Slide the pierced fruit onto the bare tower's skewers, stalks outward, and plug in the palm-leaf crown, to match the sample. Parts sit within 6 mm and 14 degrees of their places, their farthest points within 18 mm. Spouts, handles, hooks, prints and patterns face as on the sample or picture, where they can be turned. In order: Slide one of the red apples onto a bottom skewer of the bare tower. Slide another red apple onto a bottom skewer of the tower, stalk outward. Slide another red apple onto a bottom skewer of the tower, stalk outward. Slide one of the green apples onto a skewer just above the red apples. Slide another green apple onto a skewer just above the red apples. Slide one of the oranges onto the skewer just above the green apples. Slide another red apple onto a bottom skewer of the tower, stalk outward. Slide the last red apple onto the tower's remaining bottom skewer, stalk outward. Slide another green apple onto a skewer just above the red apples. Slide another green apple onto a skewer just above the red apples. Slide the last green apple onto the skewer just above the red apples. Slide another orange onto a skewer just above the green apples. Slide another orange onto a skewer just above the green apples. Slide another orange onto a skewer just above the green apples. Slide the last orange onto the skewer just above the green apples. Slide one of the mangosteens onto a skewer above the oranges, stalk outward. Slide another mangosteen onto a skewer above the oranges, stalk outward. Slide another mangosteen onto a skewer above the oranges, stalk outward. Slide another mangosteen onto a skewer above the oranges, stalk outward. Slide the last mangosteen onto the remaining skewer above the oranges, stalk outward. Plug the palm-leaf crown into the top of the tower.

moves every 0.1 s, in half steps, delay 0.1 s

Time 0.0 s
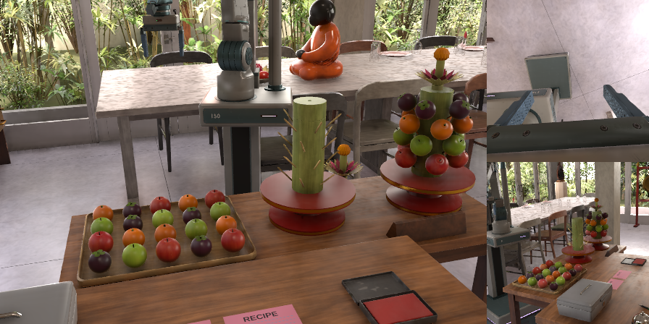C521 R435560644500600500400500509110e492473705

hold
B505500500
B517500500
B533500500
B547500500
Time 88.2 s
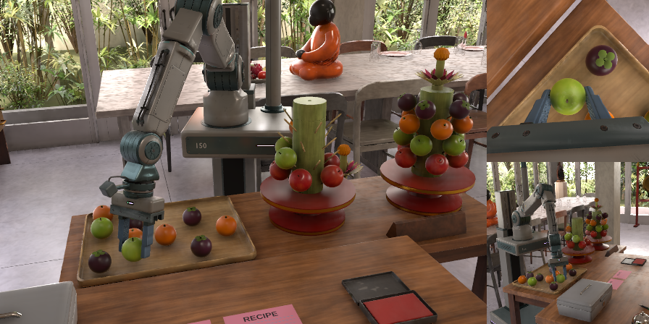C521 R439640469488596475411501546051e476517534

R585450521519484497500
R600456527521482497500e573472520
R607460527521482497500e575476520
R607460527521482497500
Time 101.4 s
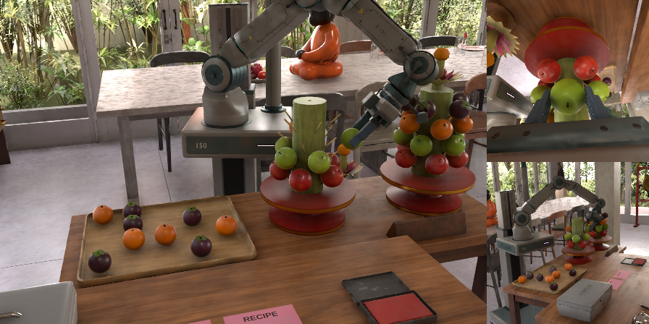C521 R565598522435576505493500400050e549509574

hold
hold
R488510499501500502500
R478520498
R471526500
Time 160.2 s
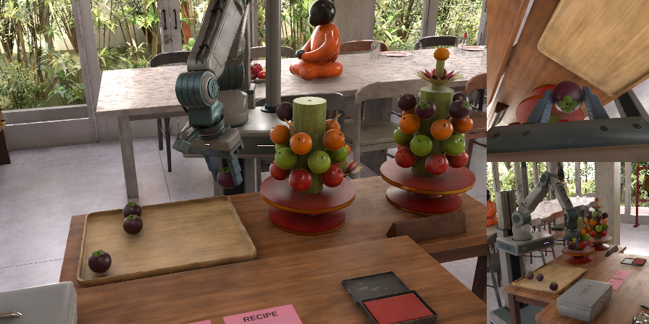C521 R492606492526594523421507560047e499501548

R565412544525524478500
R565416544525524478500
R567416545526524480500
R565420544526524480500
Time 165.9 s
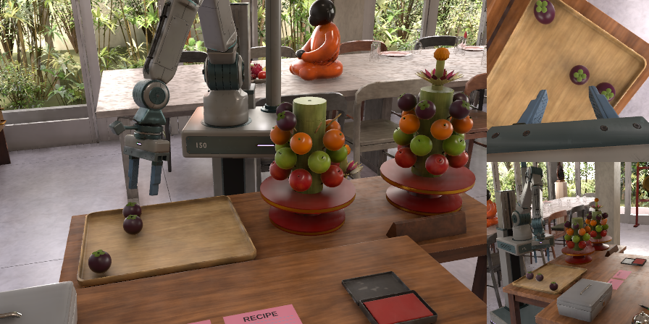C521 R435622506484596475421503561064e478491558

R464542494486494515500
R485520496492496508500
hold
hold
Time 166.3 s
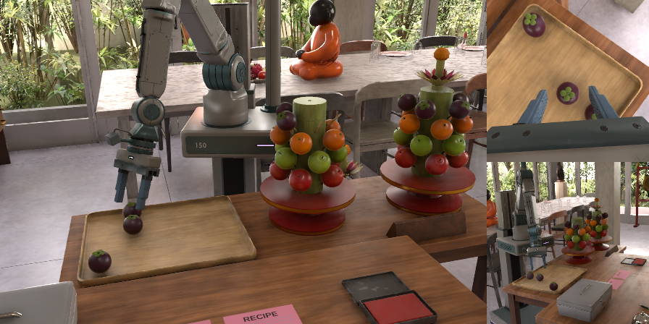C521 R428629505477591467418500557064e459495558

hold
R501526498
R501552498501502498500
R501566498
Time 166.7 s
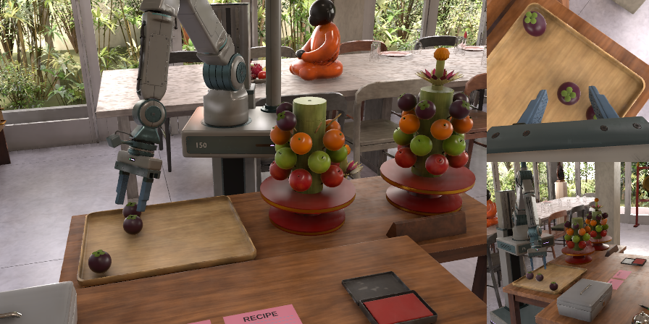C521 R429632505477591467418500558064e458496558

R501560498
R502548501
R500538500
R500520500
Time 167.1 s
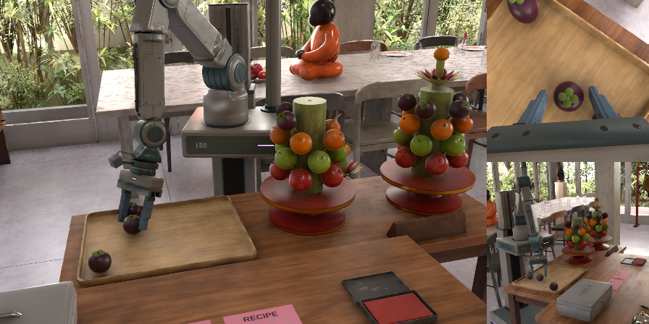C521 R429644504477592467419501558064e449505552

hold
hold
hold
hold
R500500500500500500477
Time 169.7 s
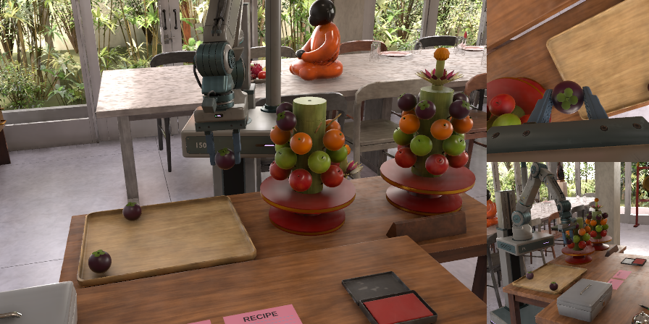C521 R492599497507600497401507508046e498486568

R605446493521474499500
R607448496521476499500e541518486
R607450496521476499500
R606450498521476499500
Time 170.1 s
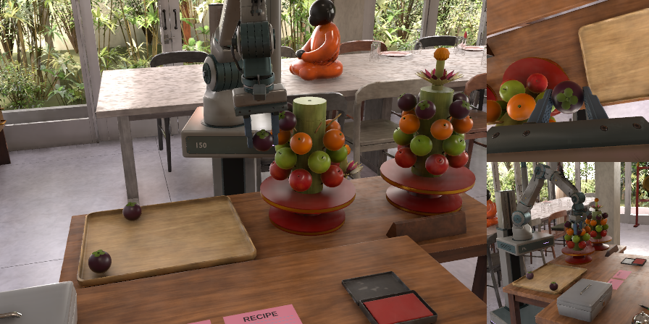C521 R514588496507599513401508491046e505488566

R605454502521476499500
R604456505521476499500
R595464509518476501500
R579474513516478500500
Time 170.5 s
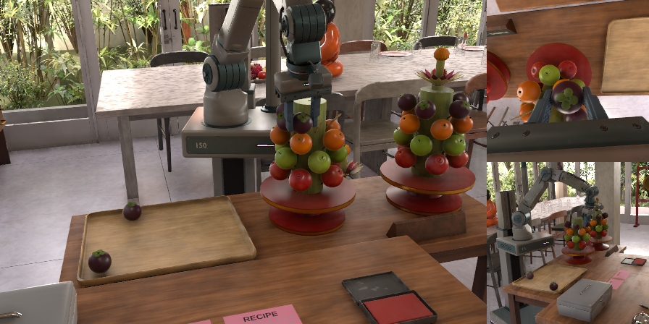C521 R535578496503596528404510475046e513494561

R552486514513484499500
R525494509509492498500
hold
hold
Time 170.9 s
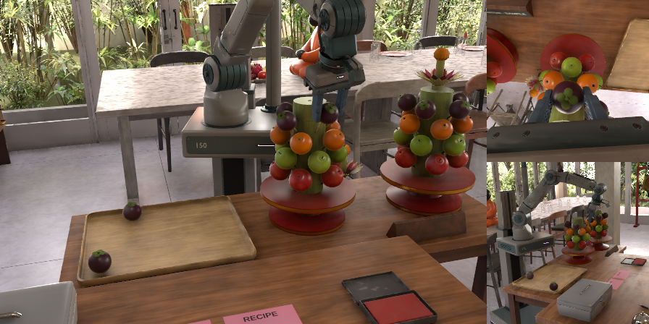C521 R547575499499593537407513465046e518498558

hold
hold
R495508509
R495516519
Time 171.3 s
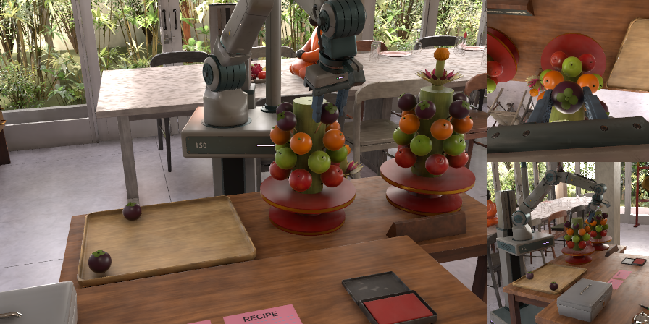C521 R547575499499593538407514465046e518499558

R493524527
R493526527
R493526525
R493526527
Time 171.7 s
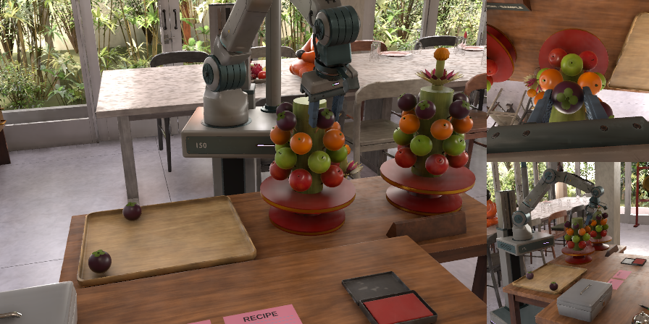C521 R546579503500593537407514465046e517496560

R492530529
R493526527
R496514514
R499502502
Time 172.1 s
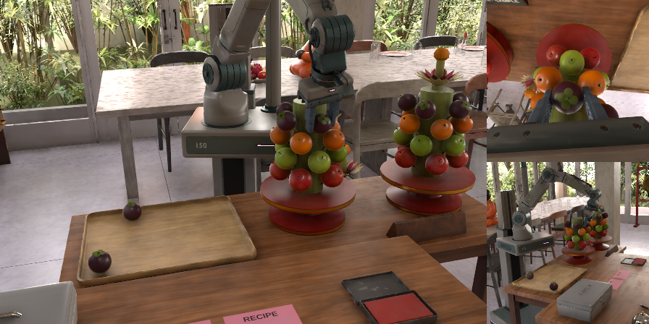C521 R545584507500593537407514466046e517494563

R500498500
hold
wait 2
R500500500500500500518
hold
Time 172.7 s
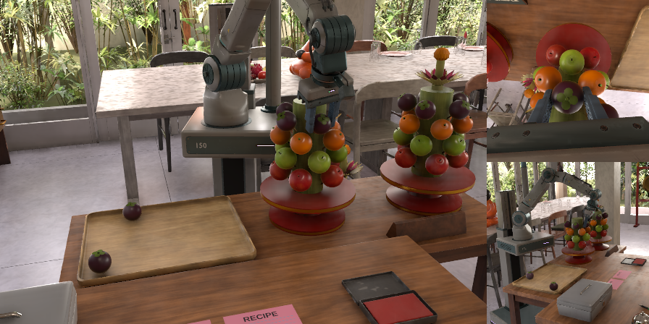C521 R545584507499593538407513465046e517494562

hold
hold
R501496498
R502482484
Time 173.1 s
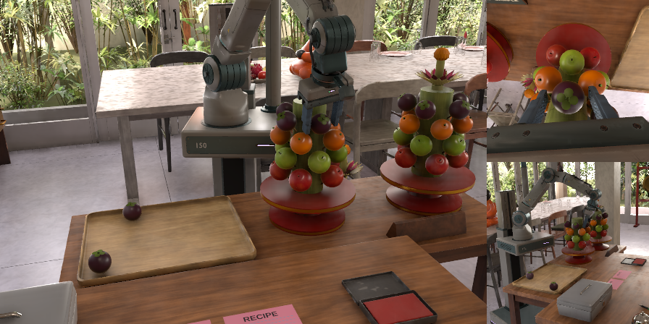C521 R545584507499593538407513465064e517494562

R503466466
R493452448496498499500
R474450443495498497500
R437460450489496493500e474494495
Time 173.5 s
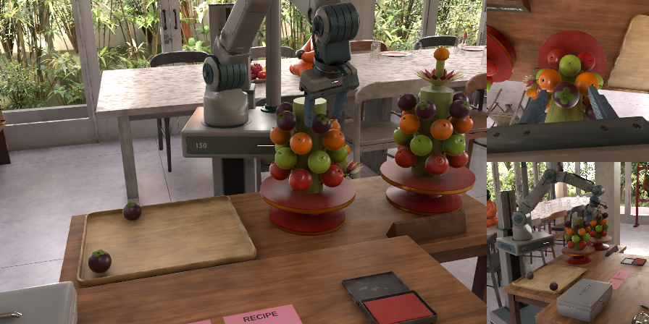C521 R544576500500593536408513464064e517496560

R405480462486494490500
R385498479484492490500
R382514491484492491500
R385526502484492491500
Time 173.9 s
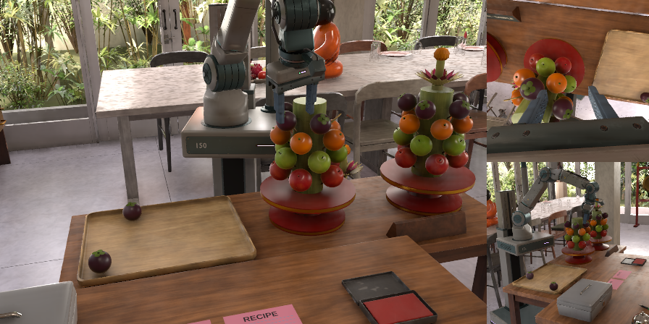C521 R525573493505596528410516459064e509493560

R388534509483490493500
R390538516483490493500
R391544518483492493500
R395548521483492495500
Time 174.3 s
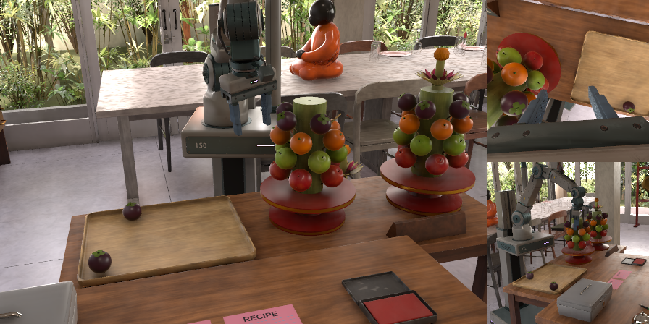C521 R503580495508598516414515452064e499487566

R396550524483492495500
R400552527485492496500
R401552529485494496500
R400554531485494496500
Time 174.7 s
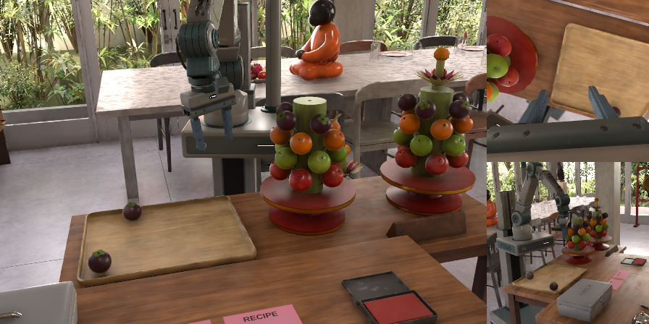C521 R482590499511599505417512446064e490484569

R402554534486494496500
R401554535486494498500e460504495
R401554535486494498500
R403554538486494498500
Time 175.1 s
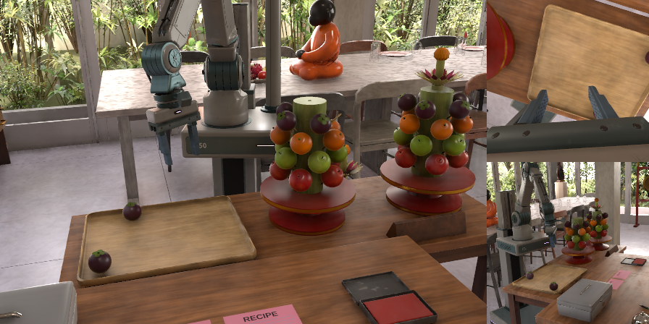C521 R461601506514599496419508441064e481484570

R402554540486496498500
R406556543488496499500
R409558544488496497500
R412562542488496497500
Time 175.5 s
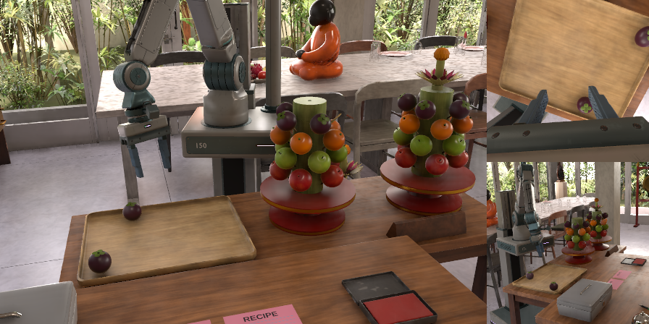C521 R442613514515598487421504438064e469487568

R419566540488496499500
R437566533488496499500
R459560522490498497500
R480536511
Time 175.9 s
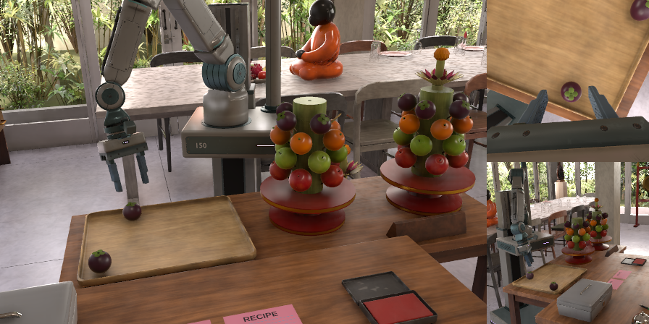C521 R427626522518596479423501436064e451493567

R495514503
R500500500
hold
hold
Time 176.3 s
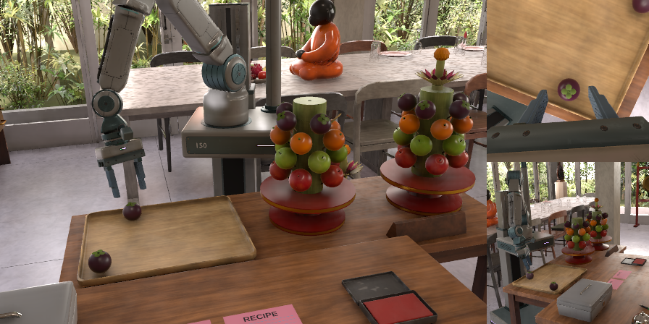C521 R425629522518596478423500436064e445496567

hold
hold
R502498501
hold
hold
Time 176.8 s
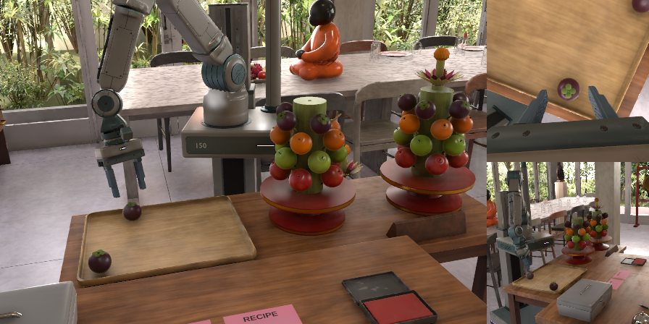C521 R425629522518596478423500436064e445496567

hold
R499528498
R499554498
R500568500500498500500e461542475
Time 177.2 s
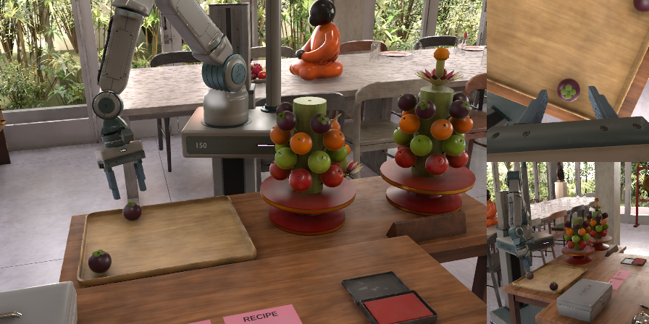C521 R426632522518596478423500436064e444496567

R500560500
R500548500
R500538500
R500520500
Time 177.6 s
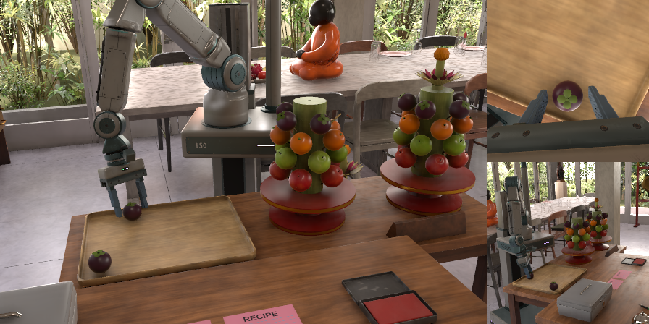C521 R425644522518596478423500436064e437505562

R500506500
R500500500
hold
hold
R500500500500500500478
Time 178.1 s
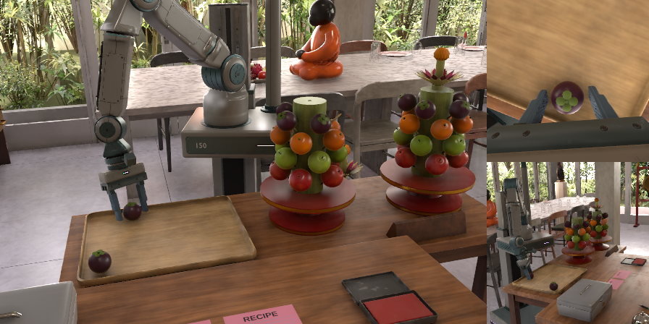C521 R425645522518596478423500436064e435507562

hold
hold
hold
R500488500
R500468500
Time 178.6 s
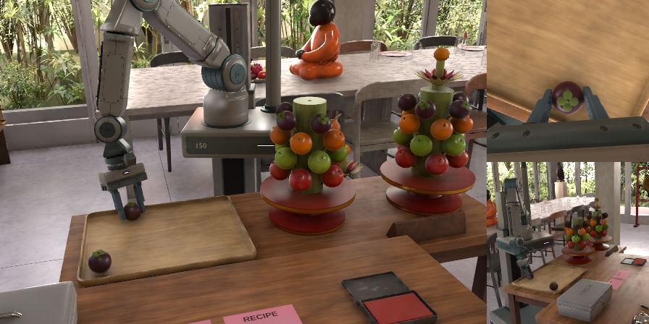C521 R425645522518596478423500436047e435507562

R506444500
R515428500502498501500
R531420500504494501500
R552414498507490504500
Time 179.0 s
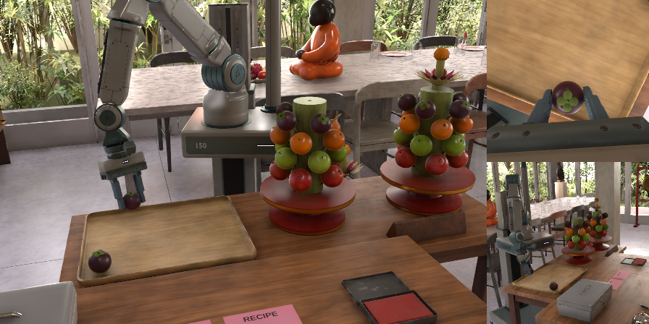C521 R426636522518596479424500435047e442500564

R571416497507488504500
R582420497509486505500
R585426498509484505500
R588430497509482506500
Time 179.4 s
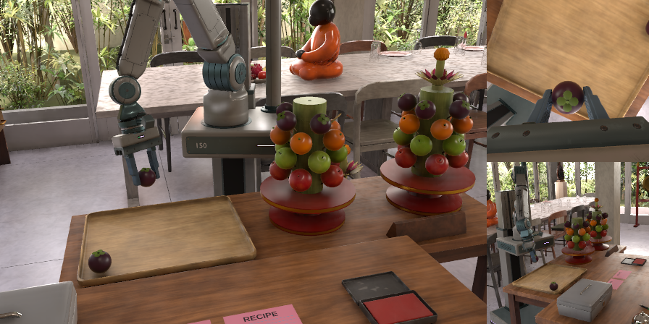C521 R439619522517597485429501430047e460488569

R592434498509482506500
R594436498508484508500
R594436498508484508500
R596436499508482508500
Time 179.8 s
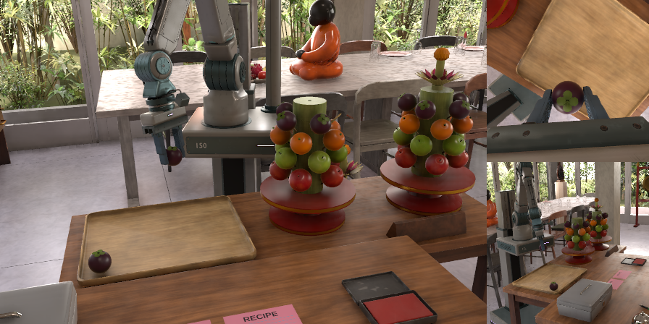C521 R458605521513599492438502422047e476480578

R594438498508482508500
R592438498508484510500
R592438498507484512500
R592436498505484512500
